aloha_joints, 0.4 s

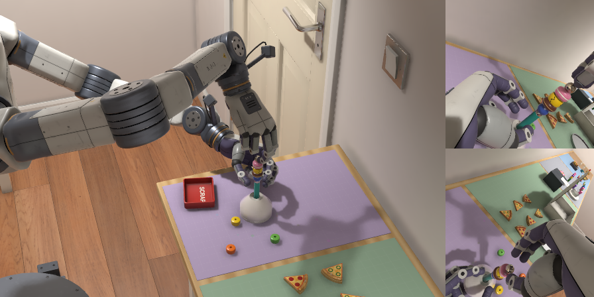R joints -61 147 61 90 83 -98 122, 601 -269 982, 0 0 -100, 30 -96 0, 24, tips 15 28 124, 23 66 126, 6 67 125, -10 40 66, -21 39 59. L joints 50 0 -59 67 79 -19 44, 605 -247 879, -20 -96 -21, -98 20 -1, 25, tips 15 -28 124, 24 -67 125, 6 -68 124, -10 -40 66, -21 -39 59. Torso joints 600. Camera 179 -1392 1973, 23 74 -63, 95 -30 -1
[0.868, 0.003, -1.037, 1.162, 1.386, -0.329, 0.770, 0.26, 0.015, -0.028, 0.124, 0.024, -0.067, 0.125, 0.006, -0.068, 0.124, -0.010, -0.040, 0.066, -0.021, -0.039, 0.059, -1.068, 2.560, 1.060, 1.574, 1.447, -1.715, 2.127, 0.25, 0.015, 0.028, 0.124, 0.023, 0.066, 0.126, 0.006, 0.067, 0.125, -0.010, 0.040, 0.066, -0.021, 0.039, 0.059, 0.600]

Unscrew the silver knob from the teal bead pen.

[0.885, -0.027, -1.076, 1.125, 1.383, -0.294, 0.789, 0.29, 0.015, -0.025, 0.125, 0.024, -0.069, 0.126, 0.007, -0.068, 0.125, -0.010, -0.040, 0.066, -0.021, -0.039, 0.059, -1.127, 2.559, 1.097, 1.560, 1.423, -1.747, 2.182, 0.25, 0.015, 0.027, 0.124, 0.023, 0.067, 0.126, 0.006, 0.066, 0.125, -0.010, 0.040, 0.067, -0.021, 0.039, 0.059, 0.600]
